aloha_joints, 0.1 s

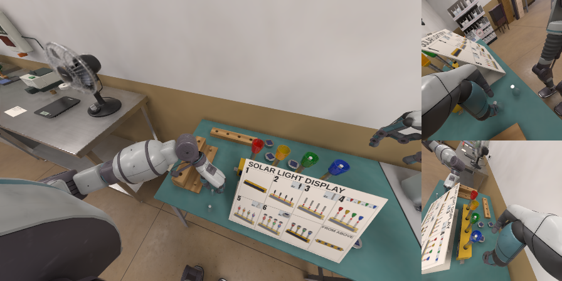R joints 93 81 -68 111 111 -67 -35, 582 -384 363, 0 0 -100, 48 88 0, 37, tips 21 19 153, 21 97 154, 9 55 92. L joints 33 50 -39 129 72 -72 -41, 406 109 63, 0 0 -100, 5 100 0, 11, tips 22 -36 153, 23 -81 155, 9 -54 93. Torso joints 520. Base. Camera 159 27 691, 62 23 -75, 35 -94 0
[0.568, 0.873, -0.682, 2.249, 1.264, -1.251, -0.709, 0.09, 0.022, -0.036, 0.153, 0.023, -0.081, 0.155, 0.009, -0.054, 0.093, 1.626, 1.419, -1.183, 1.938, 1.943, -1.172, -0.606, 0.31, 0.021, 0.019, 0.153, 0.021, 0.097, 0.154, 0.009, 0.055, 0.092, 0.520, 0.000, 0.000, 0.000]

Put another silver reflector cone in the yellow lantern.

[0.553, 0.867, -0.692, 2.223, 1.250, -1.231, -0.736, 0.07, 0.021, -0.036, 0.153, 0.023, -0.080, 0.155, 0.009, -0.055, 0.093, 1.626, 1.419, -1.183, 1.938, 1.944, -1.172, -0.606, 0.31, 0.021, 0.019, 0.153, 0.021, 0.097, 0.154, 0.009, 0.055, 0.093, 0.520, 0.000, 0.000, 0.000]
